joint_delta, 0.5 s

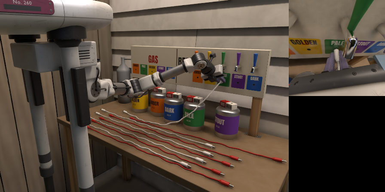R joints -19 75 63 87 148 74 -70, 950 -232 288, 81 -19 -55, 2 -93 36, 15. Torso joints 643. Base. Camera -214 -724 539, 71 65 -27, 67 -74 -1

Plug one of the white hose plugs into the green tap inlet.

R501499499500501502502486 B501500500
